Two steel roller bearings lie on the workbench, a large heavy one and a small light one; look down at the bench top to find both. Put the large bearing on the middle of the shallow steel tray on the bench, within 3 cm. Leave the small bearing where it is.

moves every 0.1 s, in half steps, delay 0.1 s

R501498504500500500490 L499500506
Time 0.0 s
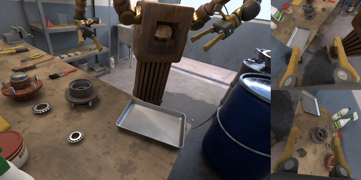C534 R449555425547550427438460433100e448459456 L571534406425566493486493599100e638459474

R490502492501504502500
R478508474501508502500
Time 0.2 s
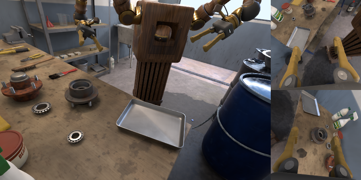C534 R449555425547550427438460433094e449458456 L571534406425566494486493599100e638459474

R461518449504518502500
R445526424508530504500
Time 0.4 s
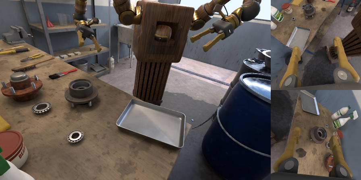C534 R448556423545551426437460434090e449459455 L571534406425566494486493599100e638459474

R436532410511538505500
R434534407512544504500
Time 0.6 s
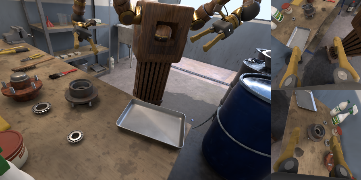C534 R443558416538553424432460438090e449460453 L571534406425566493486493599100e638459474

R438532414513546498500e503508486
R443530425513548494500e463500534
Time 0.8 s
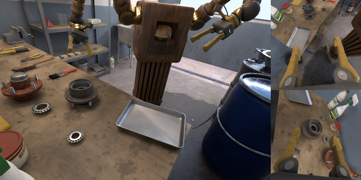C534 R439561409529556422426462445090e450461451 L571534406425566493486493599100e638459474

R449528433512548490500e434500563
R453526440513548487500e430512561
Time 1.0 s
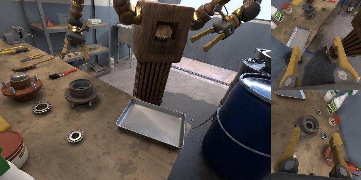C534 R434564402520558421419465453090e449461452 L571534406425566494486493599100e638459474

R457524442513546484500e442522536
R461524444513546484500e458530509
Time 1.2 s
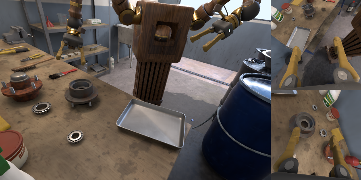C534 R431566397512560421412469463090e442460459 L571534406425566494486493599100e638459474

R460526447512546482500e468536485 L501498502
R461528449510546482500e477542469
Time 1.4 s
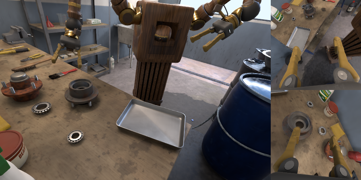C534 R428568393505562422407474473090e438462462 L571534406425566494486493599100e638459474

R459530448508544480500e483546456
R459534448506544479500e484552453
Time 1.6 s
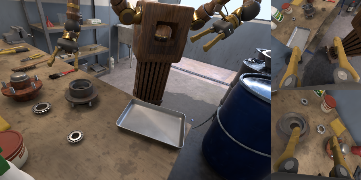C534 R425570388499564423403480484090e435464462 L571534406425566494486493599100e638459474

R456538445506544479500e482560447
R456542440505544478500e479568447
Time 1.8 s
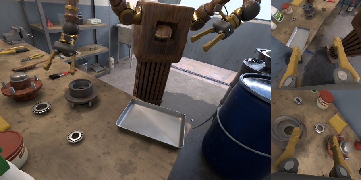C534 R422573384494566425401486496090e434467461 L571534406425566493486493599100e638459474

R451550434503538479500e470584448
R448558429500530478500e459604453
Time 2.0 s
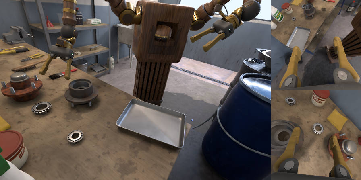C534 R419577378489568427401492507090e431471459 L571534406425566493486493599100e638459474

R449558433497520485500e461608459
R454550449e469600463
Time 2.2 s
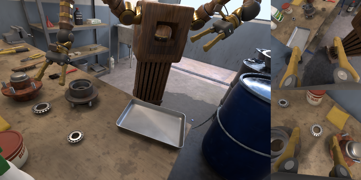C534 R415582372487568428401497515090e427478457 L571534406425566493485493599100e638459474

R465534468498506497500e485574467
Re499546469
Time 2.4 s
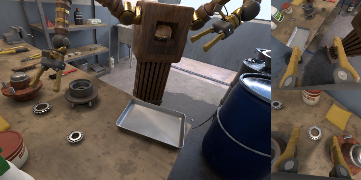C534 R412586367487568428402500518090e423485456 L571534406425566493486493599100e638459474

hold
hold
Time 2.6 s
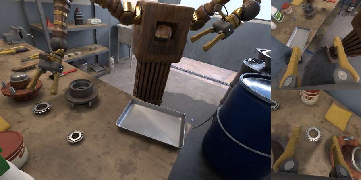C534 R411588366487568428402501519090e422489456 L571534406425566494486493599100e638459474

hold
hold
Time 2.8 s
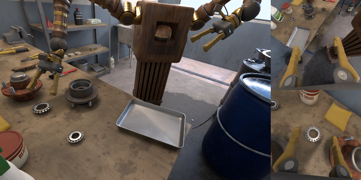C534 R410588366487568428402501519090e421490456 L571534406425566494486493599100e638459474

hold
hold
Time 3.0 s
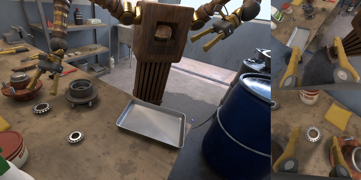C534 R410588366487568428402500519090e421490456 L571534406425566494486493599100e638459474

R497492507
hold
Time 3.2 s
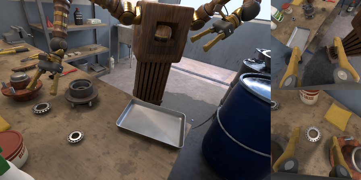C534 R410588366487568428402500519090e421490456 L571534406425566494486493599100e638459474

hold
hold
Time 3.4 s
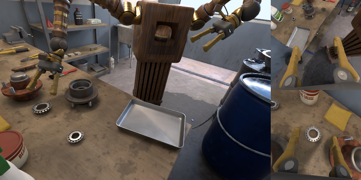C534 R410588366487568428402500519090e421490456 L571534406425566494486493599100e638459474

R496494508
hold
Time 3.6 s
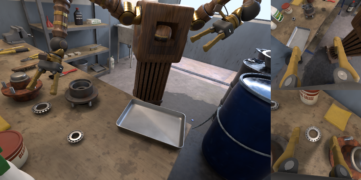C534 R410588366487568428402500519090e421490456 L571534406425566494486493599100e638459474

hold
R498510497
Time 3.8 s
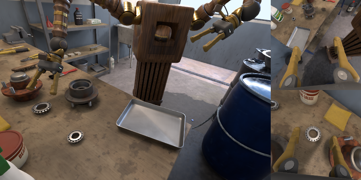C534 R410588366487568428402500519090e421490456 L571534406425566494486493599100e638459474

R497528485e507550457
R497548473e507570450
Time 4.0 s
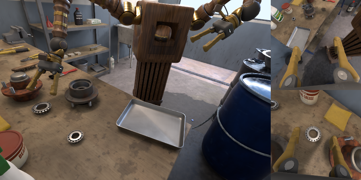C534 R410589366487568428402500518090e421490456 L571534406425566494486493599100e638459474

R495558470e508582447
R495556474e512578449
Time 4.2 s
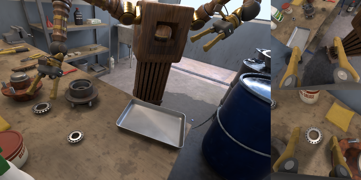C534 R410593363487568428402500518090e421494454 L571534406425566493486493599100e638459474

R494550480
R496542486
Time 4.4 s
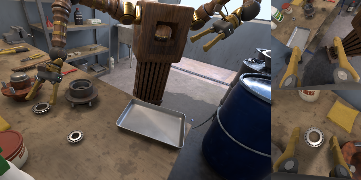C534 R410598360487568428402500518090e420500452 L571534406425566493486493599100e638459474

R494534492
R497520495
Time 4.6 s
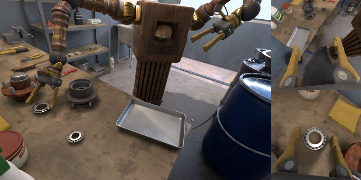C534 R410602358487568428402500519090e420504451 L571534406425566493486493599100e638459474

hold
R498498504
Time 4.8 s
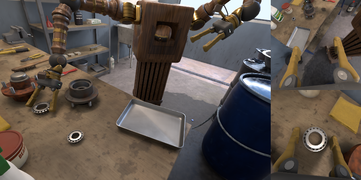C534 R410604358487568428402500519090e420507450 L571534406425566494486493599100e638459474

R497494507500500500476
hold
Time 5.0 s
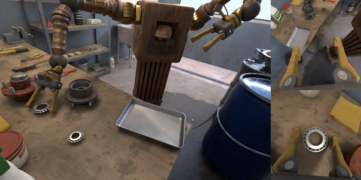C534 R410604358487568428402500519090e420508450 L571534406425566494486493599100e638459474

hold
hold
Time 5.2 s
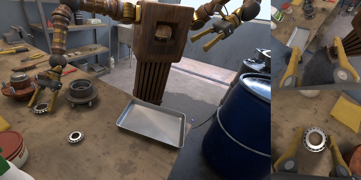C534 R410604358487568428402501519068e420508450 L571534406425566494486493599100e638459474

R499490506
R499474506
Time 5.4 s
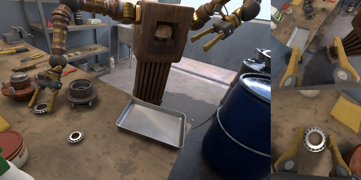C534 R410604358487568428402501518068e420508450 L571534406425566494486493599100e638459474

R501454504499500503497
R506430501
